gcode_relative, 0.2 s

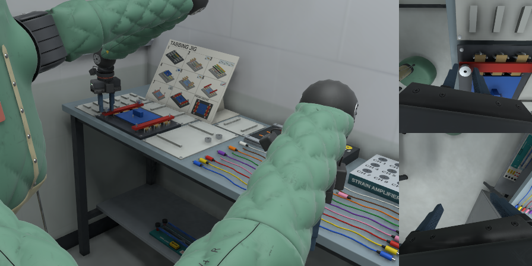R 721 -6 1072, 0 0 -100, 0 100 0, 110. L -18 910 873, 0 0 -100, 71 70 0, 33. Base. Camera 636 -672 1500, -15 91 -39, 98 19 5

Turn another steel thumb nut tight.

T2 G91 G1 X-0.7 Y-0.5 Z0.2 A0.0 B0.0 C0.2 S12.2
